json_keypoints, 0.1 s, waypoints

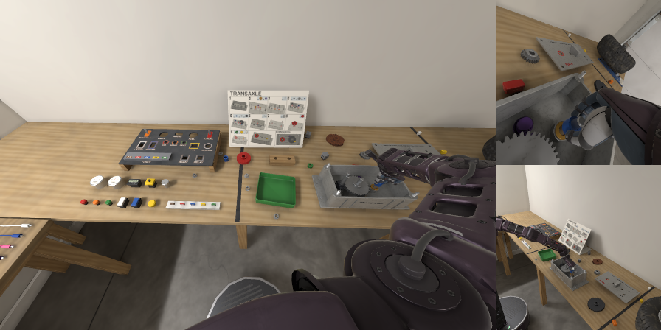R 303 -695 87, 0 0 -100, -11 -99 -1, 21, tips 13 21 104, 20 55 105, 5 56 105, -8 36 47, -18 35 43. Base. Head -20 50. Camera 123 -31 671, 60 -22 -77, -34 -94 0
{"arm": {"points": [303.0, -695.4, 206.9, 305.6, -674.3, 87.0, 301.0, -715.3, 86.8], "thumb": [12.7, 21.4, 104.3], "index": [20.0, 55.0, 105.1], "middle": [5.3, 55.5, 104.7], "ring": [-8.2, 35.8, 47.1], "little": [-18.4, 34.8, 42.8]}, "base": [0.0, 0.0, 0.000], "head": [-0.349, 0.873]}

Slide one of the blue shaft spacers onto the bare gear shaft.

{"arm": {"points": [303.7, -695.8, 192.9, 305.6, -681.8, 73.0, 302.5, -709.1, 72.9], "thumb": [13.8, 30.3, 102.4], "index": [19.3, 50.2, 104.3], "middle": [4.9, 54.0, 104.2], "ring": [-8.2, 35.8, 47.6], "little": [-18.1, 34.8, 42.8]}, "head": [-0.337, 0.875]}
